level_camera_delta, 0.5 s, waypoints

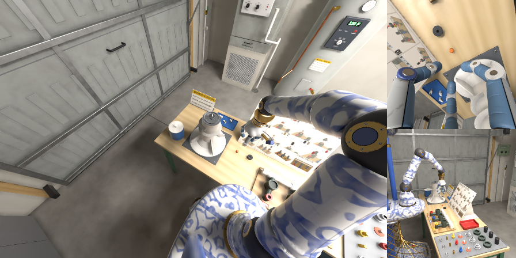R 283 593 343, 0 100 1, -100 0 7, 39, tips 0 -28 147, 24 14 147, -24 14 147. Base. Camera 1484, 0 82 57, 100 0 0

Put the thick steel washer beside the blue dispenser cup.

R390352555500500500501t500500500i500500500m500500500 B500500500
